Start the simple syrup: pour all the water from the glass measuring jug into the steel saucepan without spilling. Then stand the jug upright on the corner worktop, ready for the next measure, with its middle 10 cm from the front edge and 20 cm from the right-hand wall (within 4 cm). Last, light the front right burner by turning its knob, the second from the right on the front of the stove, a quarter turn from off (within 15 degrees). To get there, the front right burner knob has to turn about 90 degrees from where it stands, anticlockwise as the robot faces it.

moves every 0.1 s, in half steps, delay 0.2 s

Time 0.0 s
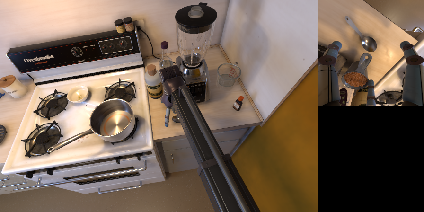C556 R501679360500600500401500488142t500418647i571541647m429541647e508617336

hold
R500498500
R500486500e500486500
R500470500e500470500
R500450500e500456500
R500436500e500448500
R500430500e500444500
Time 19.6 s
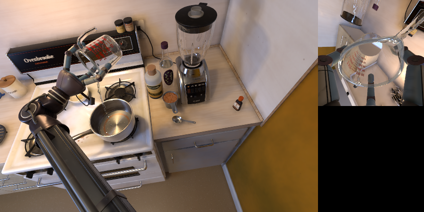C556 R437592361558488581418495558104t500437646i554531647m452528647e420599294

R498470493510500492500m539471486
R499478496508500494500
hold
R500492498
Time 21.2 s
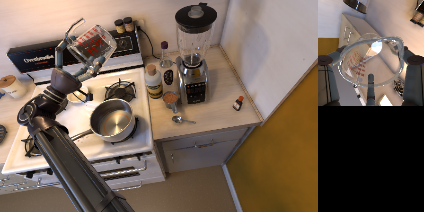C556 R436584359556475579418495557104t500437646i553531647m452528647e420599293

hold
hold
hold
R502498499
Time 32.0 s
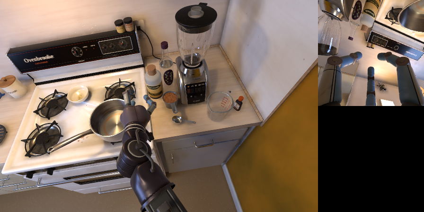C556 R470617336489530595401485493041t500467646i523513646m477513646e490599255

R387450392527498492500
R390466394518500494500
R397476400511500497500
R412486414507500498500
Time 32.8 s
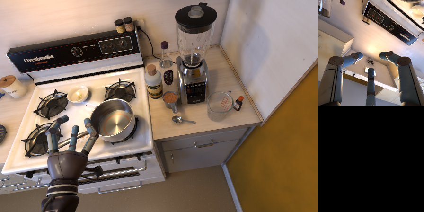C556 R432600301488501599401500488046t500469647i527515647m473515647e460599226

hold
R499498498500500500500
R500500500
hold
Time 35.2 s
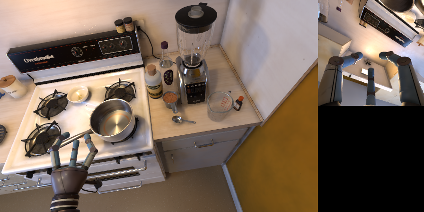C556 R428614297488501599401500488046t500469647i527515647m473515647e457614223

R500560500e502556500
R500562500e502556500
R502562500e502556500
R502562500e502556500
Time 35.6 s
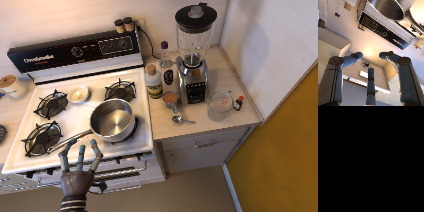C556 R428625297488502599401500488046t500469647i527515647m473515647e457624223

R500562500e502556500
R500562500e500556500
R500558500e500556500
R500558500e500556500
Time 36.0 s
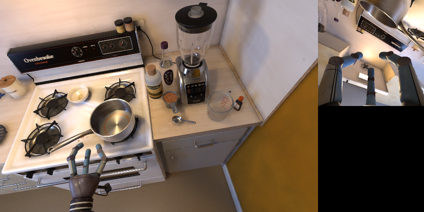C556 R428634297488502599401500488046t500469647i527515647m473515647e457634223

R500560500e500556500
R500562500e500556500
R500562500e502556500
R500560500e502556500
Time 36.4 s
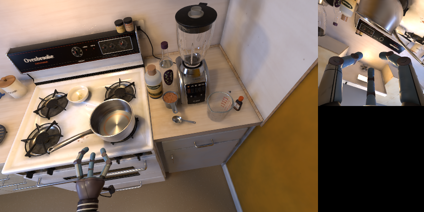C556 R428645297488502599401500488046t500469647i527515647m473515647e457644223

R500560500e502556500
R500560500e502556500
R500560500e502556500
R500560500e502556500
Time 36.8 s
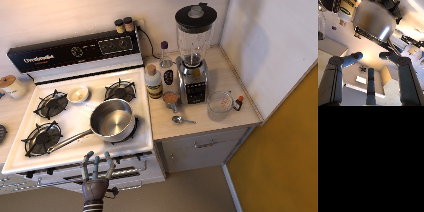C556 R428655297488502599401500488046t500469647i527515647m473515647e457654223

R500560500e502556500
R500562500e502556500
R500562500e502556500
R502562500e502556500
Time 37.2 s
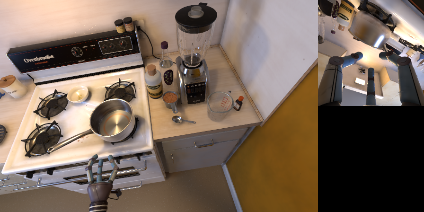C556 R428665297488502599401500488046t500469647i527515647m473515647e457664223

R502562500e502556500
R500560500e502556500
R500562500e500556500
R500560500e500556500
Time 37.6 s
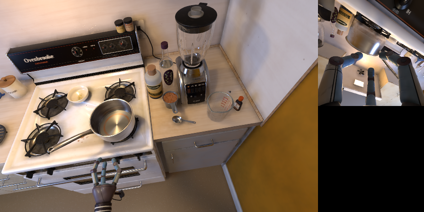C556 R428674297488502599401500488046t500469647i527515647m473515647e457674223

R500560500e500556500
R500560500e500556500
R500558500e500556500
R500554500e502556500
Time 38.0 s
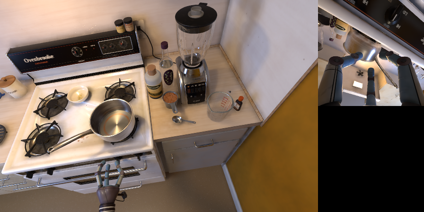C556 R428684297488502599401500488046t500469647i527515647m473515647e457684223

R500548500e502556500
R500540500e502546500
R500530500e502532500
R500520500e502520500
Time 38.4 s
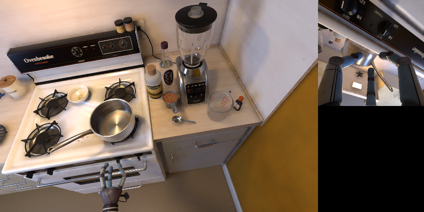C556 R428695297488501599401500488046t500469647i527515647m473515647e457694223

Re502512500
hold
hold
hold
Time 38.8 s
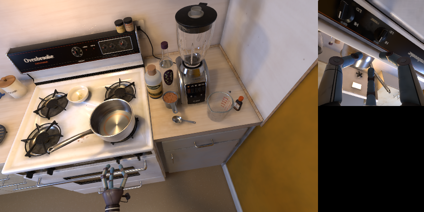C556 R428699297488500599401500488046t500469647i527515647m473515647e457699223

R500506500e502506500
R500520500e502520500
R500538500e502536500
R500556500e502548500
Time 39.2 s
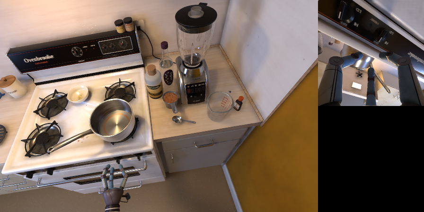C556 R428699297488500599401500488046t500469647i527515647m473515647e457699223

R500564500e502554500
R502564500e502556500
R502556500e502556500
R500540500e502546500
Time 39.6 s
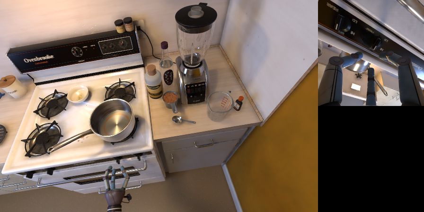C556 R428707297488501599401500488046t500469647i527515647m473515647e457706223

hold
hold
hold
R500498510
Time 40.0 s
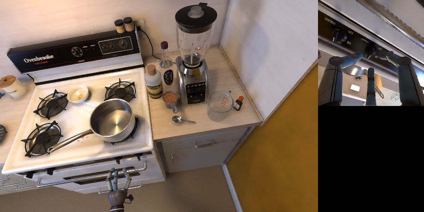C556 R428715297488500599401500488046t500469647i527515647m473515647e457715223

R497498522
R495498536502500500500
R493498546
R492498548
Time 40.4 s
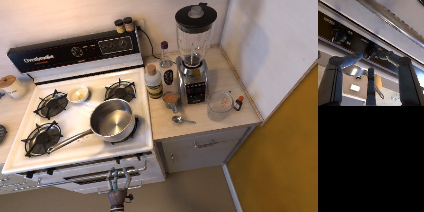C556 R428715298488500599401500488046t500469647i527515647m473515647e456715224

R493498544
R496500534
R497500522
R497500512
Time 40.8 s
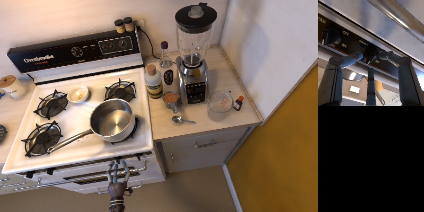C556 R426714306488499599401500488046t500469647i527515647m473515647e454715231

hold
hold
hold
Rt500511500i492495500m508495500
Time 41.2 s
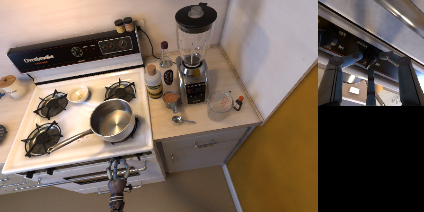C556 R426714309488499599401500488046t500469647i527515647m473515647e454715234

Rt500518499i488493499m512493499
Rt500520496i484491495m516491495
Rt500522493i484490493m516491493
Rt500522491i483490491m517490491
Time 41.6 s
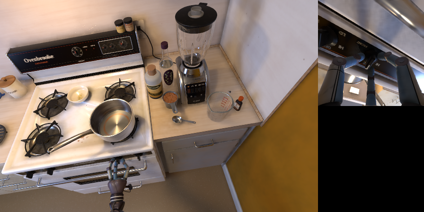C556 R426714309488499599401500488031t500478647i521512647m479512647e454715234

Rt500521492i484488490m515488490
Rt500521491i485486488m514485488
Rt500522490i489486490m511485490
R498500501t500523489
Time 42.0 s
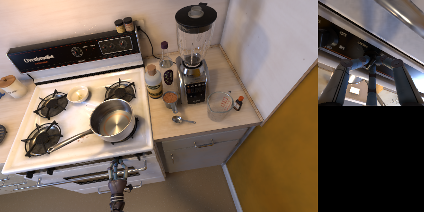C556 R426714309488499599401500488010t500488646i510510644m490510643e454715234

Rt500523488i491485491
hold
hold
R495500503502498492500
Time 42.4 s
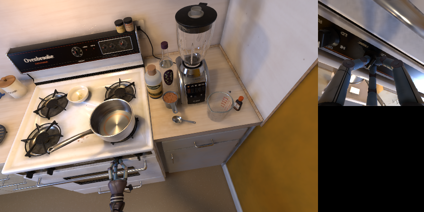C556 R427714309489499599401500489009t500490647i508511643m491511643e454715233

R495500503502498482500
R495500503505498464500
R497500503507496448500
R497502503508496436500
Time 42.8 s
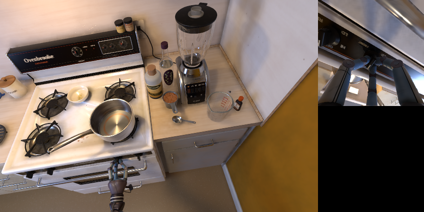C556 R427714309489499599401504489009t500490647i508511643m491511643e454715233

R497502503507498430500
R497502503507498430500
R497502503508498428500
R497502503508498428500
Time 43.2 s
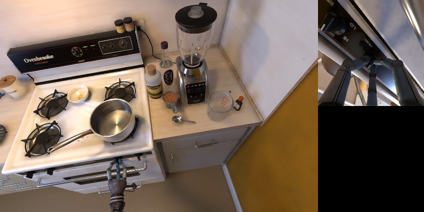C556 R427714309489499599408537490009t500490647i508511643m491511643e454715233

R497504503508498428500
R497504503508498428500
R497504503508498428500
R499504504508498428500
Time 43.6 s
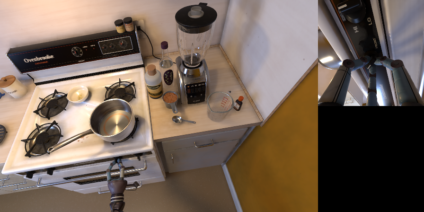C556 R427714309489499599431572493009t500490647i508511643m491511643e454715233

R499504504508498428500
R499504504507500430500
R499504504506500434500
R499504504505500448500
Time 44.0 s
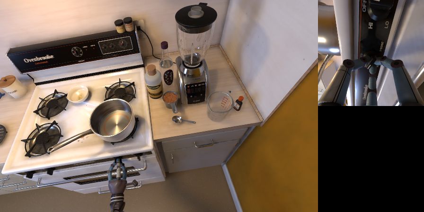C556 R427714309488499599467594497009t500490647i508511643m491511643e454715233

R500504502503500462500
hold
hold
hold
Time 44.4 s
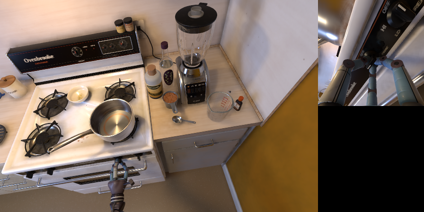C556 R426714309488499599497600500009t500490647i508511643m491511643e454715233

hold
Rt500493498i509505498m491505498
R501504504t500489497
Rt500489497i509505498
Rt500489497i510505499m490505499
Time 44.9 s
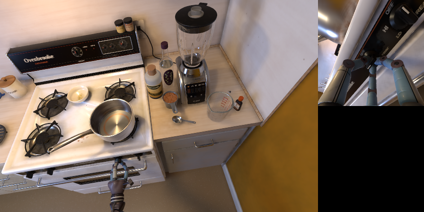C556 R426714309488499599503600501011t500490647i509512643m491512643e454715233

Rt500481501i515505503m486505503
Rt500486503i512502505m488503505
Rm493500504
Rt500499502i502499503m497499503
